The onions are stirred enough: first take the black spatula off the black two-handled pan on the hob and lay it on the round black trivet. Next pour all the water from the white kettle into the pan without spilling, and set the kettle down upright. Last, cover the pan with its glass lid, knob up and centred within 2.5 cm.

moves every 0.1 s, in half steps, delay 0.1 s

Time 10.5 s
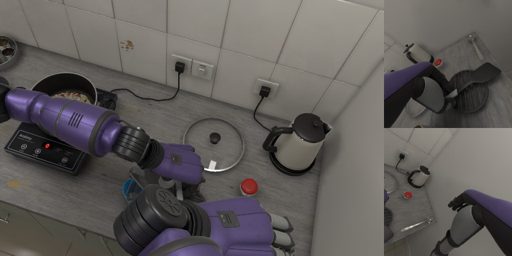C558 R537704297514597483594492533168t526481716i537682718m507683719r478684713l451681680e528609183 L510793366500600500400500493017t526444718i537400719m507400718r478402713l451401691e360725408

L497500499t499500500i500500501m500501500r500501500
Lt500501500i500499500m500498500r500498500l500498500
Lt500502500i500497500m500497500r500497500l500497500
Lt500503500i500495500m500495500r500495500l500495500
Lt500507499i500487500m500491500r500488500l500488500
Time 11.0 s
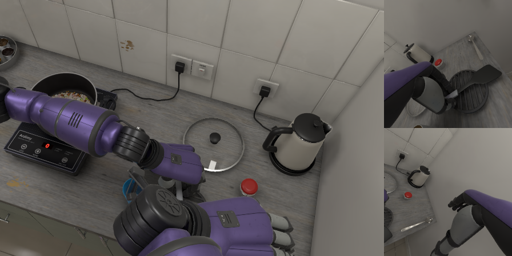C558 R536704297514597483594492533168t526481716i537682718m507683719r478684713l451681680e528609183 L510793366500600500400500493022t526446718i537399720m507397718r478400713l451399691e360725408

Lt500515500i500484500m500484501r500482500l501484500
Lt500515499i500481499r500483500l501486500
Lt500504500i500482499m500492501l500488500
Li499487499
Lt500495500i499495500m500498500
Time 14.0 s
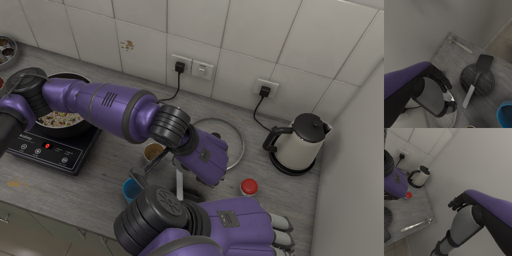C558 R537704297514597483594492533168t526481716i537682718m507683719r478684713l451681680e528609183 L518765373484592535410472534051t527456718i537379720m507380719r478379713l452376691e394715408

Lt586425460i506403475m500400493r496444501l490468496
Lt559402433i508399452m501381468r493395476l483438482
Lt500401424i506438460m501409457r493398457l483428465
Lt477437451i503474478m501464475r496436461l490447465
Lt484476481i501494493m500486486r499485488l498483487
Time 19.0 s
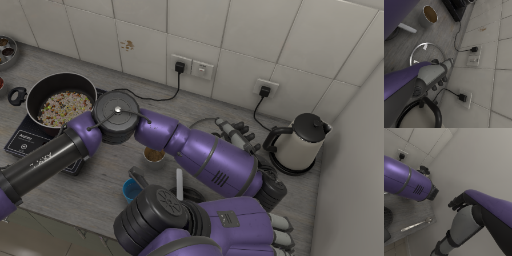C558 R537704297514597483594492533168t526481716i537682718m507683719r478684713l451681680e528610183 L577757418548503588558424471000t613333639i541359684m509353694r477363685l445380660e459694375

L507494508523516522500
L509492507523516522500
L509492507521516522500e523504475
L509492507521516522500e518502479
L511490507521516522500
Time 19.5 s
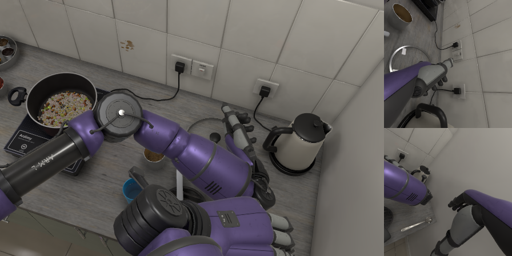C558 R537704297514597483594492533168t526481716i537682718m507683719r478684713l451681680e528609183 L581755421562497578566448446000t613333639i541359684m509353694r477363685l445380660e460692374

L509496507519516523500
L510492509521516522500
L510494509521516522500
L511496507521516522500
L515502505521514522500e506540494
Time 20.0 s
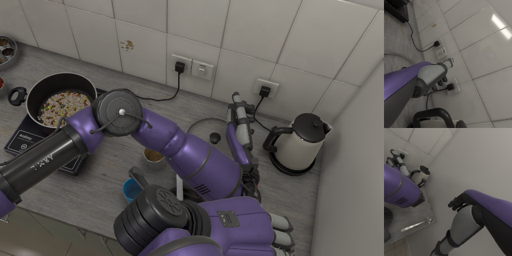C558 R537704297514597483594492533168t526481716i537682718m507683719r478684713l451681680e528609183 L586753423575497566563476427000t613333639i541359684m509353694r477363685l445380660e460688374

L523518504521514522500e507556491
L527534503519514518500e515562482
R497498499 L527542499514510510500e518572474
L523544492506506504500e525574468
L511528490e521556471
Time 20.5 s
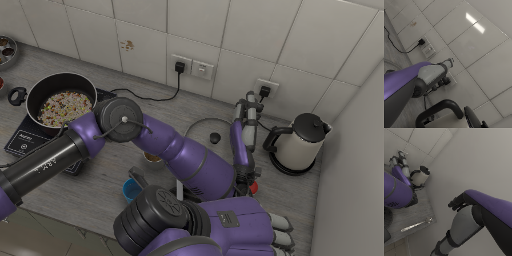C558 R537704297514597483594492533168t526481716i537682718m507683719r478684713l451681680e528609183 L594761423583500556556500417000t613333639i541359684m509353694r477363685l445380660e459696374

L500506494
hold
hold
L513500495
L529500487
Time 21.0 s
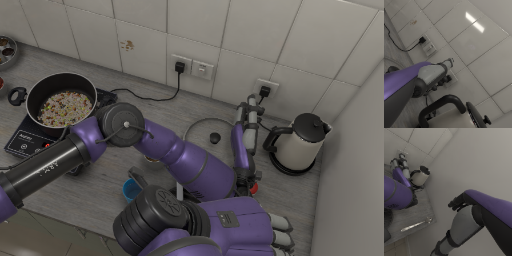C558 R536704297514597483594492533168t526481716i537682718m507683719r478684713l451681680e528609183 L595763422583500556556500417000t613333639i541359684m509353694r477363685l445380660e460700373

L536500483
L536498481
L534500481
L534500481501502502500e531546451
L532500482e522556456
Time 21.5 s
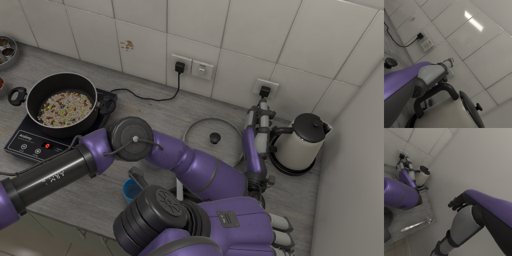C558 R536704297514597483594492533168t526481716i537682718m507683719r478684713l451681680e528609183 L605764418583500556556500417000t613333639i541359684m509353694r477363685l445380660e466704365

L526498484e524552455
L514500491e520540461
hold
L497498497
hold
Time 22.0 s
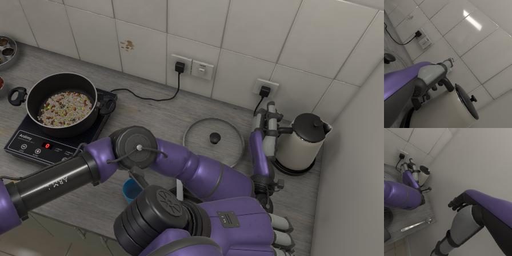C558 R537704297514597483594492533168t526481716i537682718m507683719r478684713l451681680e528609183 L611764416583500555555501417000t613333639i541359684m509353694r477363685l445380660e469709361

hold
hold
hold
L497496497
hold
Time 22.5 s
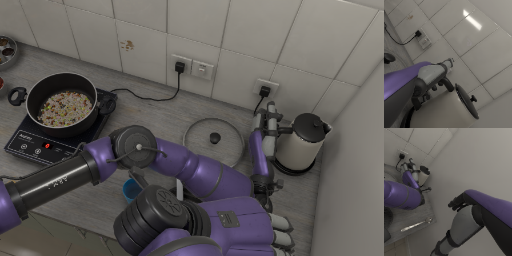C558 R537704297514597483594492533168t526481716i537682718m507683719r478684713l451681680e528609183 L611764416583500555555501417000t613333639i541359684m509353694r477363685l445380660e469709361

hold
hold
L501498502i499523487m500525487r501524487l502518488
L504496505
Li499521486m500524485r501522485l502517487
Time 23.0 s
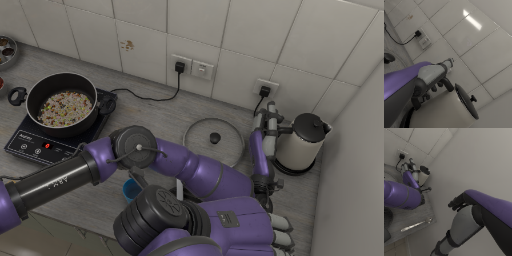C558 R536704297514597483594492533168t526481716i537682718m507683719r478684713l451681680e528609183 L611764416584500555555500416000t613333639i540374676m509369686r478378677l446392652e469709361

Li499517484m500519482r501518483l502514486
Li499516483m500517482r501516482l501512485
Li500513483m500515481r500513481l501510485
L497500499i500510482m500512480r500510481l500507484
Li500510482m500512480r500510480l501507484
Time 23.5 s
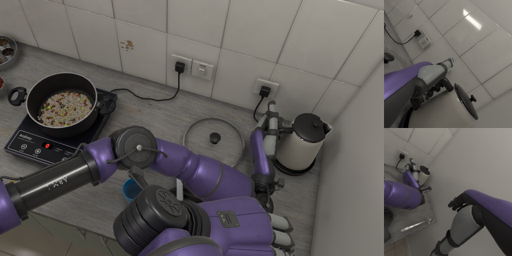C558 R536704297514597483594492533168t526481716i537682718m507683719r478684713l451681680e528609183 L612764417584500555555500416000t613333639i539400649m509398658r478405649l449412629e469709361

L496502499i500511481m500512479r500511480l500499502
L495502498i500509484m500511478r500510479
L495502498i500500501m500501499r500501499l501500500
Lt497498500i500500501m500500501r500500501l500500499
Lt494497499i500499500m500499500r500500501l500500499
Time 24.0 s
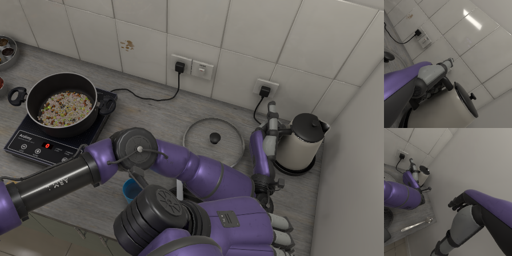C558 R537704297514597483594492533168t526481716i537682718m507683719r478684713l451681680e528609183 L612765417583500555555500417000t613333639i539411631m509412633r479418626l449415623e469710360

Lt491496499i500500499m500500499r500499500l500500499
Lt492496499i500499500m500499500r500499500l500500499
L496498499t492497499m500499500
Lt493497499m500499500l500500499
Lt495498499i500500499m500500499r500500499
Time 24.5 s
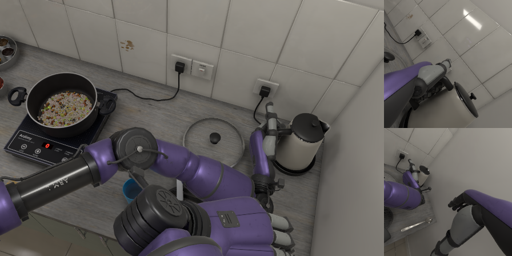C558 R537704297514597483594492533168t526481716i537682718m507683719r478684713l451681680e528609183 L612765417583500555555500417000t600327638i539411630m509411632r479416626l449415623e469710360

Lt497499499r500499500
hold
Lt498500499
Li500500499m500500499l499501499
Lr500500499
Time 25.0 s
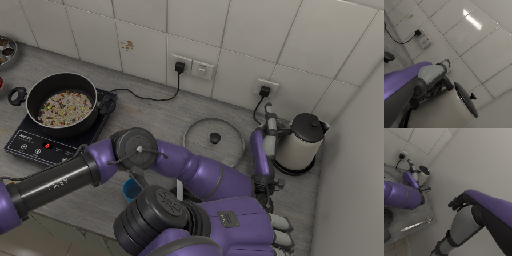C558 R536704297514597483594492533168t526481716i537682718m507683719r478684713l451681680e528609183 L612765417583500555555501417000t595325636i539411629m509411632r479416626l450415623e469710360

Lm500500499
Li500500499m500500499l500500499
Li500501498m500500497r500501498
L496496499499500498500
L495486504496500495500i500501498m500500497r500500498
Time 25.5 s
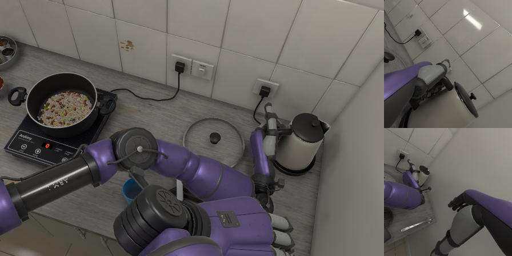C558 R537704297514597483594492533168t526481716i537682718m507683719r478684713l451681680e528609183 L612765417583500555555500417000t595325636i539411628m509411629r479416624l449416622e469710360

L493474511493500492500i500501498m500500497r500500498l499501499
L493464515493502492500i500500498r500500498
L491458516493502492500i501500497m500500497r500500498
L493454515491502493500i501500497r500500498l500500499
L495454515490502491500m500500497r500500498
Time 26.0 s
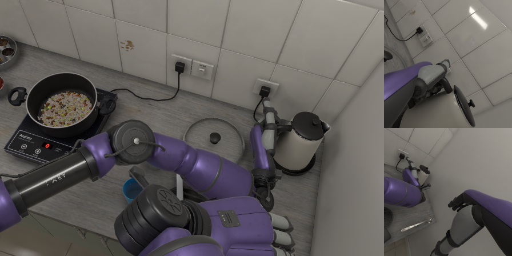C558 R537704297514597483594492533168t526481716i537682718m507683719r478684713l451681680e528609183 L611760420584497555555492417000t595325636i539414627m509411624r479416619l448416621e467707364

L495452515490500491500r500500498
L495460515490500491500i500500497m500500498l500500499
L495470510492500495500m500500498r500500498
L496484501i500500497m500500498r500500498
Li500500497m500500498l500500499
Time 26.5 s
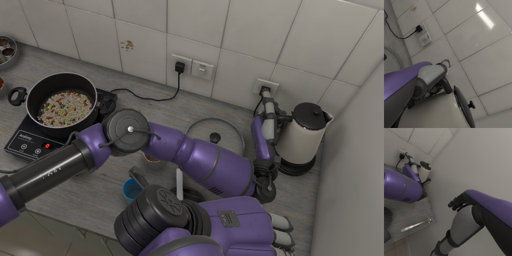C558 R537704297514597483594492533168t526481716i537682718m507683719r478684713l451681680e528609183 L611752424583495555553484417000t595326636i539415626m509411621r479415617l449416619e464702368

Li500500496m500500498r500500498
L497490497495500498500m500500498r500500498
Lm500500498l500500499
L484488497494504500500i501499496m500500498r500500498
L463484497496510499500m500500498
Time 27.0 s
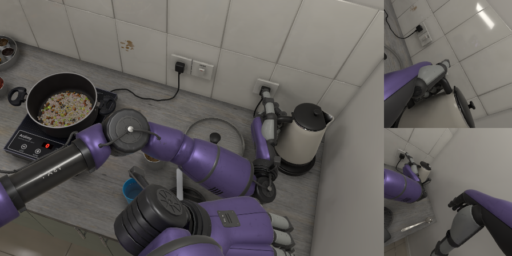C558 R537704297514597483594492533168t526481716i537682718m507683719r478684713l451681680e528609183 L611752424584494554553483417000t595326636i539417624m509411619r479415614l449416618e464702369

L437476502497516497500i501499496m500500498r500500498l500500499
L420472501497522497500i500500497m500500498r500500498e430466572
L410468503499526498500m500500498e420450573
L403466501499528498500t501500500i500500497m500500498r500500498l500500499e406450574
L398468501499530498500t502500501m500500498e392460573
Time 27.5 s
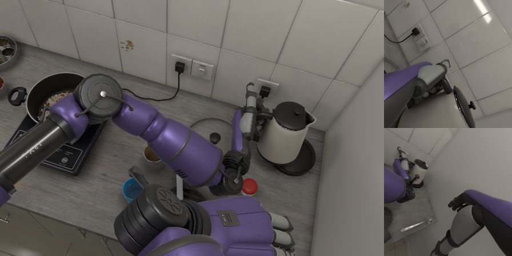C558 R537704297514597483594492533168t526481716i537682718m507683719r478684713l451681680e528609183 L592747423592493539538484409000t595326636i539418623m509412617r479414611l448415617e446691387

Re513514508 L394466502499530496500t505501501m500500497r500500498e384470567
L394462502499532496500t508503502i501500497l500500499e379474559
Re513518508 L393468498499532498500t511505502r500500498e372484553
L397470497499530498500t512505502e371494544
R497494499502500499500e513510508 L400462500501530496500i500499497l500500499e372492534
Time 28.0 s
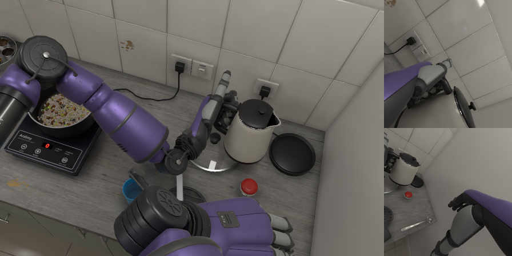C558 R537704297514597483594492533168t526481716i537682718m507683719r478684713l451681680e528610183 L565741421599492514512485402000t607330638i539419622m509413616r479415609l448415616e409680406

L399470498499530496500i500499496m500500497r500500498e367500525
R496502495e512526509 L402476499499530498500e366510519
L409466501499528498500l500500499e369512509
L411462500499526498500i501500497r500500498e375514501
L408474497498526501500m500500497e378524493
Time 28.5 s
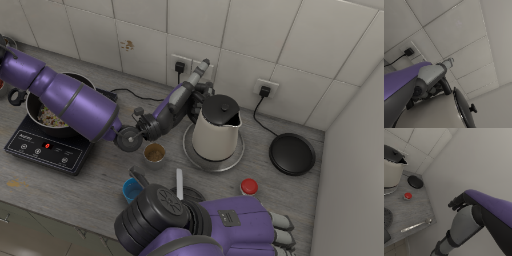C558 R537704298514598483594492533168t526481716i537682718m507683719r478684713l451681680e528609183 L541733420599490488487487402000t614333639i539420621m509414615r479416608l448415615e368679413

L411472500499524498500l500500499e383526487
L412470504500524500500i500499496
L410472505501522502500i500499496r500500498
L409466507501520502500l500500499
L410466511501516502500
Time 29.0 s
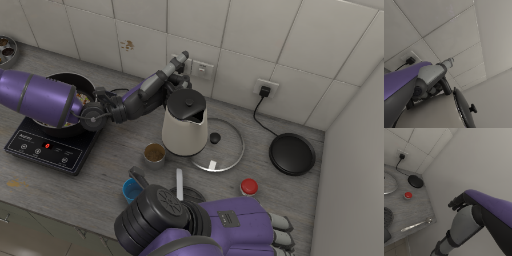C558 R537704297514598483594492533168t526481716i537682718m507683719r478684713l451681680e528609183 L518727419594490468467490406000t614333639i539421620m509415615r479417607l448415614e329690407

L410464516501514502500e425528468
L412466521501510504500m500499497r500500498l500500499e437514467
L410464528503506508500i501499496e444502467
L409460537505502507500e448496468
L409452543506498506500l500500499e455492470
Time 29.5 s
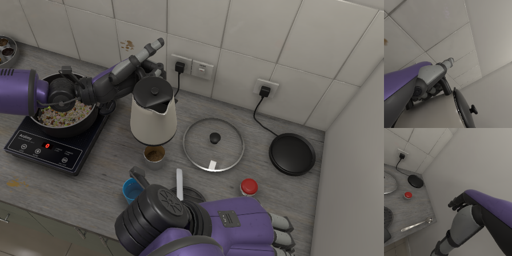C558 R537704297514598483594492533168t526481716i537682718m507683719r478684713l451681680e528609183 L495720424591494460459493409000t614333639i539421620m509415614r479417606l448414612e301700393

R497498497 L410452550507494508500
L421458546505492509500i500499496r500500498
L431460538505492507500l500500499
L438462533505494507500
L437462538505492507500
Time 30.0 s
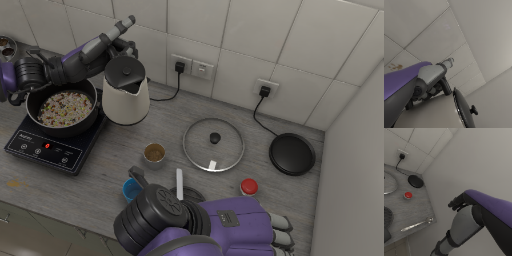C558 R536704297514597483594492533168t526481716i537682718m507683719r478684713l451681680e528609183 L474711437594503466466498406000t614333639i539421619m509415614r479418606l448414611e284696380

L435460538505492507500l500500499
L430458540505492507500
L427460539505492509500
L423458545506490511500l500500499
L418454549507490512500
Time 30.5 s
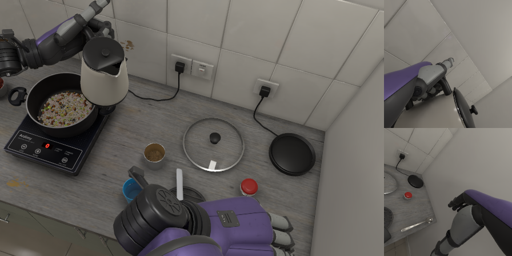C558 R537704297514597483594492533168t526481716i537682718m507683719r478684713l451681680e528609183 L456703450596509475475503403000t614333639i539421619m508415614r479418606l448414610e275681370

L412452551507490512500
L411454549509490512500l500500499
L410460550509490514500e507436485
L407472549512492517500e513436489
L404486545518496519500l500500499e521424493
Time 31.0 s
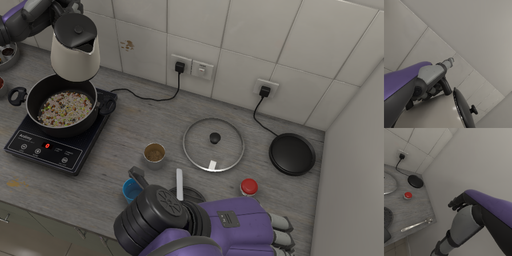C558 R537704297514597483594492533168t526481716i537682718m507683719r478684713l451681680e528609183 L432694465597520486483511402000t614333639i539421619m508415614r479418606l448414609e270662359

L413512529521502524500e529426502
L424538513522510526500e536440517
L436554504522514526500l500500499e535458526
L442558500521514529500e534466528
L445558496521514529500r499499498e543452531
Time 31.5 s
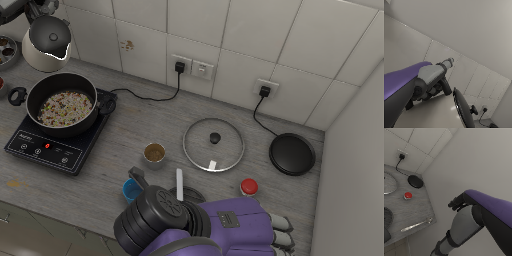C558 R537704297514598483594492533168t526481716i537682718m507683719r478684713l451681680e528609183 L411704471590541487473530408000t614333639i539421619m508415614r479418606l448414608e270651354

L447554494521516529500e552446537
L451548494518514527500e551448535
L458540496516512526500l500500499e551448535
L466530495513510523500e545456531
L475518496509506518500e537468527
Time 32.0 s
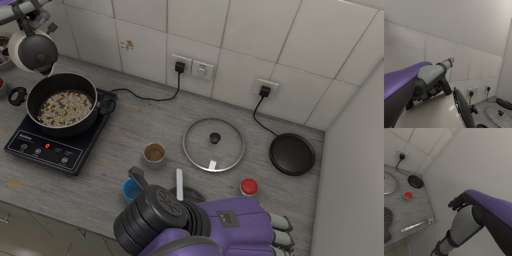C558 R536704297514598483594492533168t526481716i537682718m507683719r478684713l451681680e528609183 L399720471580559487457541419000t614333639i539421619m508415614r478418606l448414608e274645356

L485506495505504513500e532474525
Le529476521
hold
L497492497500500511500
L495490498502500512500
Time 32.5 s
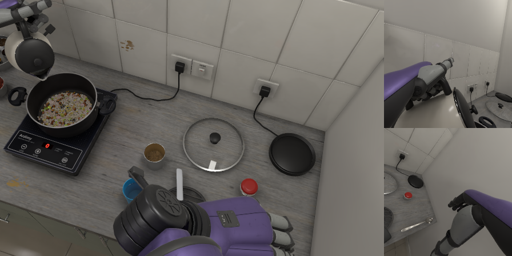C558 R536704297514598483594492533168t526481716i537682718m507683719r478684713l451681680e528609183 L396723471578562487453541422000t614332639i539421619m508415614r478418606l448414608e276644358

L495492498505500513500
hold
hold
hold
hold
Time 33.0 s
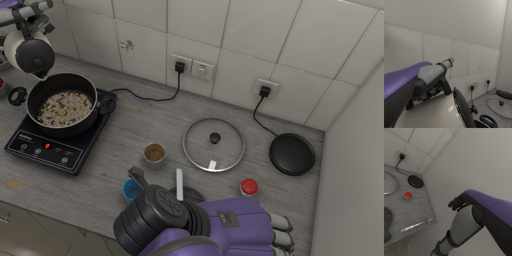C558 R536704297514598483594492533168t526481716i537682718m507683719r478684713l451681680e528609183 L396724471576564487452541422000t614333639i539421619m508415614r478418606l448414608e277642357

L494490496
L494488496503500509500
hold
hold
hold
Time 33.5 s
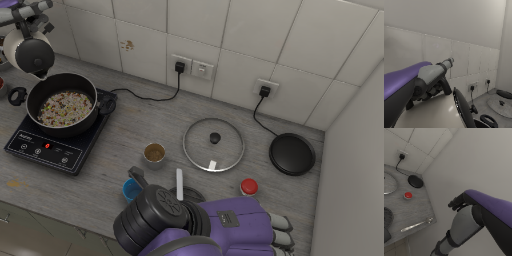C558 R536704297514598483594492533168t526481716i537682718m507683719r478684713l451681680e528609183 L396723471575565488452541423000t614332639i539421619m508415614r478418606l448414608e277642357

L499494496505500509500
L502496495508500510500
L506496494512498510500
L508496493517498511500e500516511
L508496493517498511500e498522511
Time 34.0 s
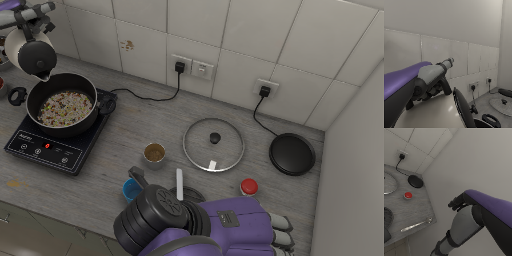C558 R537704297514598483594492533168t526481716i537682718m507683719r478684713l451681680e528609183 L398724471574567493452545425000t614332639i539421619m508415614r478418606l448414608e275643356

L509496495516496509500e504516516
L509494495516496509500e508510516
L510492492516498509500e509510518
L505492492514498510500e513500519
L504492492512498510500e516496520
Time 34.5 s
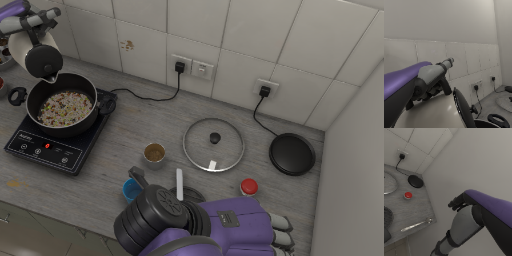C558 R537704297514598483594492533168t526481716i537682718m507683719r478684713l451681680e528609183 L402726471573568504453554430000t614332639i539421619m509415614r478418606l448414608e269653353

L501494491510500511500e518490521
L502494489509500512500e518488521
L500494487509500514500e523478522
L500494487511500513500e525474523
L500494487511500513500e525474523
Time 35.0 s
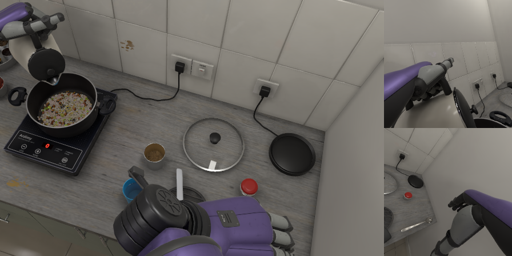C558 R536704297514597483594492533168t526481716i537682718m507683719r478684713l451681680e528609183 L403727470570571510451558434000t614332639i539421619m508415614r478418606l448414608e266656350

L502494487509502514500e526474525
L502494489509502514500e524478525
L500490489509500514500e523480523
L500490487511500513500e519480518
L499486485511500513500e519480518
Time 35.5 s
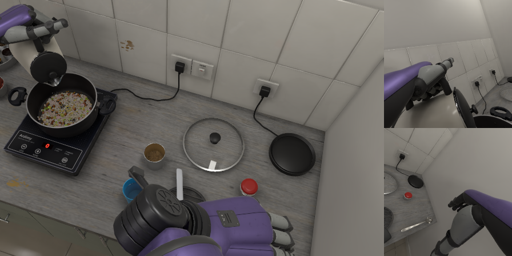C558 R536704297514597483594492533168t526481716i537682718m507683719r478684713l451681680e528609183 L404728468566573515448560439000t614332639i539421619m509415614r478418606l448414608e265656349

L499484485511500513500e520480520
L502486487509500514500e523478523
L502488487509502514500e521480522
L502488487511502513500e521480524
L500486487511500513500e521478522
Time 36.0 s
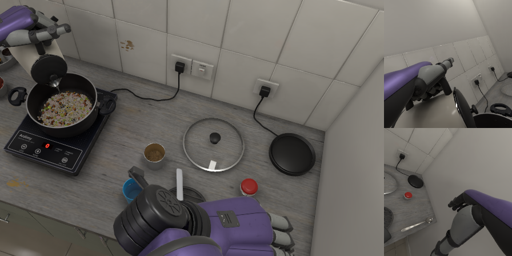C558 R537704297514598483594492533168t526481716i537682718m507683719r478684713l451681680e528609183 L406727466562575521445562444000t614332639i539421619m509415614r478418606l448414608e263658346

L500486487511500513500e521478522
L502486487511502513500e521478524
L502488487509502514500e521476524
L500488487509500512500e521476524
L500488487510500511500e521472524
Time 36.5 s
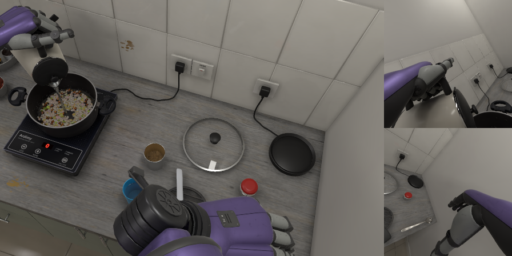C558 R537704297514598483594492533168t526481716i537682718m507683719r478684713l451681680e528609183 L407726464559576527441563449000t614332639i539421619m509415614r478418606l448414608e261661344

L501488485511500513500e521474524
L502490487511500513500e522474526
L502488487511502513500e523476528
L502488487509502514500r500499498e520478527
L502488487509500512500e520480527
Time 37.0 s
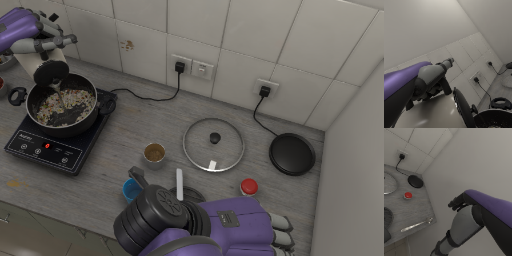C558 R537704297514598483594492533168t526481716i537682718m507683719r478684713l451681680e528609183 L408725461555577533438564454000t614332639i539421619m509415614r478418606l448414608e259663341

L502486487510500511500e520476527
L502486487511502513500e518476527
L500486487511500513500e521476529
L502488487509500514500l500500499e518478527
L502488487509502512500e519480529
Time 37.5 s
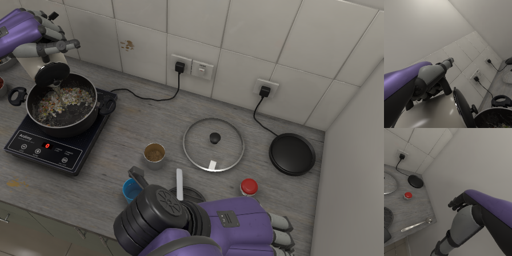C558 R536704297514598483594492533168t526481716i537682718m507683719r478684713l451681680e528609183 L410724459551576540435565459000t614332639i539421619m509415614r478418606l448414608e257666340

L502488487509502514500e519484529
L502490487507502514500e517490530
L503496484508502516500e518494532
L504500477511502517500e515506531
L509490473513504519500e508516527
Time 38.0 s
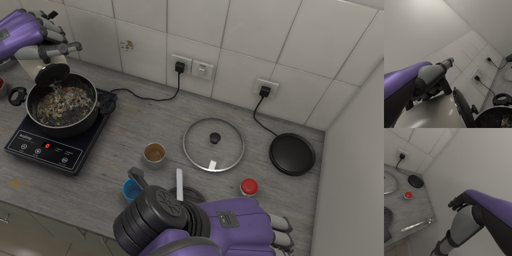C558 R536704297514598483594492533168t526481716i537682718m507683719r478684713l451681680e528609183 L410723459548575545434565462000t614332639i539421619m509415614r478418606l448414607e257667339

L507490472512502517500m500499497e511516530
L504490482510500511500e512518532
L503488490510500509500e512514534
L503492490510502511500e518502538
L503494486508504510500e515498535
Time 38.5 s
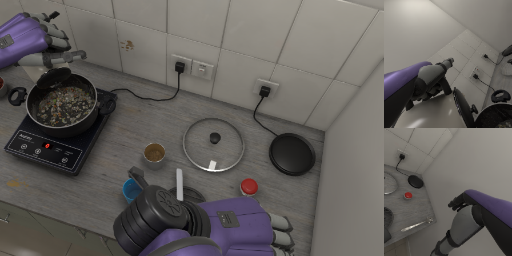C558 R536704297514598483594492533168t526481716i537682718m507683719r478684713l451681680e528609183 L412722455543574552429563469000t614332639i539421619m509415614r478418606l448414607e255674337

L502494489505502509500e515498537
Le518488538
Le521480539
Le517480536
Le517484536
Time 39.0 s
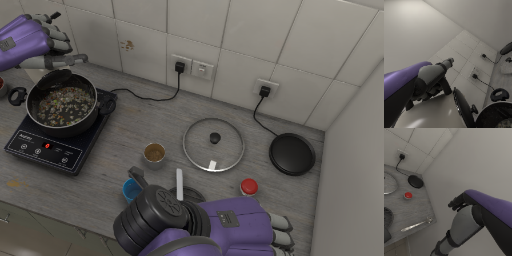C558 R536704297514598483594492533168t526481716i537682718m507683719r478684713l451681680e528609183 L413722454542574553427562471000t614332639i539421619m509415614r478418606l448414607e255676337

Le518492538
Le518492538
Le518492538
Le517486536
Le517486536
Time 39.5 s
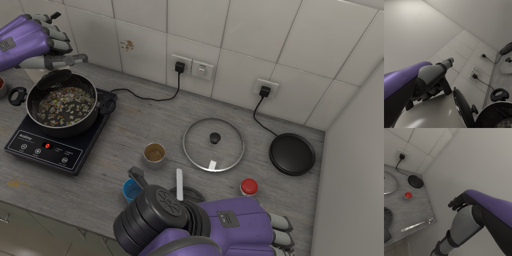C558 R536704297514598483594492533168t526481716i537682718m507683719r478684713l451681680e528609183 L413722454542574553427562471000t614332639i539421619m509415614r478418606l448414607e255676337

Le518492538
Le518490538
Le518490538
Le518492538
Le517488536
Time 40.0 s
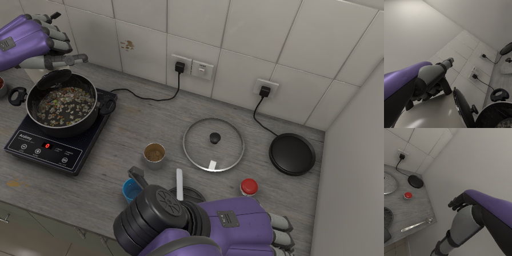C558 R536704297514598483594492533168t526481716i537682718m507683719r478684713l451681680e528609183 L413722454542574553427562471000t614332639i539421619m509415614r478418606l448414607e255676338

Le517486536
Le518492538
Le518492538
Le518490538
Le517486536
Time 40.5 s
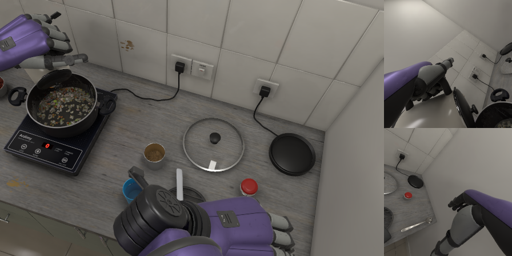C558 R536704297514598483594492533168t526481716i537682718m507683719r478684713l451681680e528609183 L413722454542574553427562471000t614332639i539421619m509415614r478418606l448414607e255676338

Le517488536
hold
hold
hold
hold
